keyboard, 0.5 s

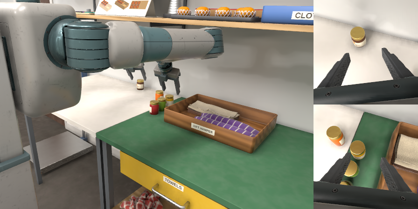R 90 405 1280, 22 83 52, 88 7 -47, 76. L -112 418 1573, 19 76 62, 97 -4 -25, 81. Base. Camera 529, 1 36 93, 100 -3 0

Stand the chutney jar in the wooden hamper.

R> a16 f1 w9 q6 l2 L> a13 f3 w26 i2 e4 j1
